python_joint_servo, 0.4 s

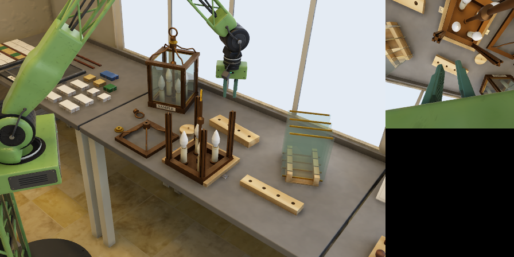R joints 1 34 103 1 42 111, 832 -9 269, 0 1 -100, -92 39 0, 26. Torso joints 678. Base. Camera 258 -1290 1029, 27 80 -54, 95 -31 2
arm.servo_j([0.015, 0.601, 1.806, 0.014, 0.732, 1.943])
arm.gripper.move(0.026)
torso.move(0.678)
base.move(0.000, 0.000, 0.000)

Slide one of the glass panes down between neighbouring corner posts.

arm.servo_j([0.097, 0.696, 1.596, 0.018, 0.845, 1.357])
